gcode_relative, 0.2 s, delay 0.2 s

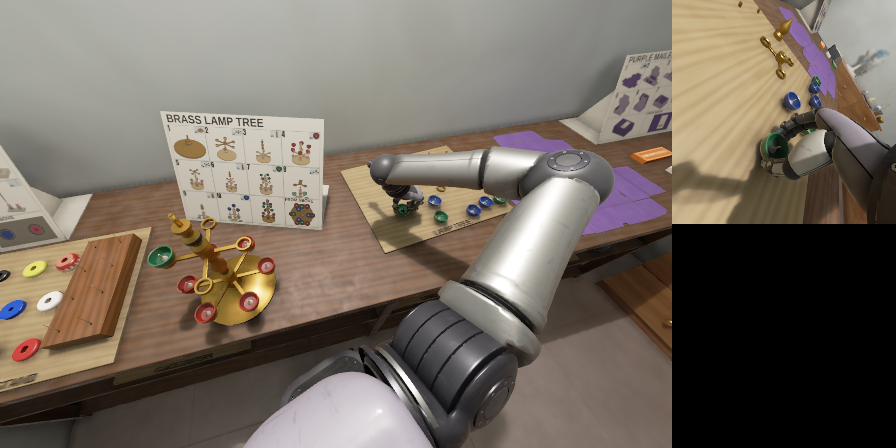R 382 -439 38, 0 0 -100, -31 -95 0, 33, tips 13 15 104, 20 60 105, 5 61 105, -8 34 52. Base. Head -31 54. Camera 113 -40 557, 51 -30 -81, -51 -86 0

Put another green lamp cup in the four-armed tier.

G91 G1 X-1.4 Y17.8 Z36.8 A0.1 B-0.1 C1.3 S18.7
M100 (ring) 0.0 0.0 -0.9
